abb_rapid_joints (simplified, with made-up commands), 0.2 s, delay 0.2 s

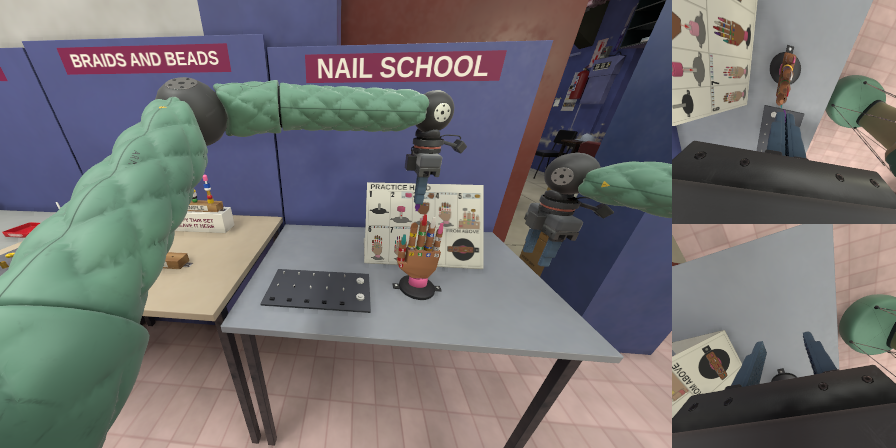R joints 107 47 -101 97 -79 90 -56, 811 -265 181, 0 0 -100, -97 -25 0, 53. L joints 119 27 -105 92 115 -88 -13, 786 38 303, 0 0 -100, -96 -27 0, 1. Torso joints 488. Camera 144 31 522, 84 32 -44, 35 -94 0
T_ROB_R: MoveAbsJ [106.7,47.5,-100.8,97.5,-79.1,89.8,-55.6], v10, fine, tool0;
T_ROB_R: g_MoveTo 52.5;
T_ROB_L: MoveAbsJ [119.1,27.5,-105.0,92.4,115.3,-88.5,-13.2], v10, fine, tool0;
T_ROB_L: g_MoveTo 1.1;
Set_torso [488.1];

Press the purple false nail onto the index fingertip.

T_ROB_L: MoveAbsJ [118.2,27.7,-105.2,93.3,114.4,-87.6,-12.4], v80, fine, tool0;
T_ROB_L: g_MoveTo 0.1;
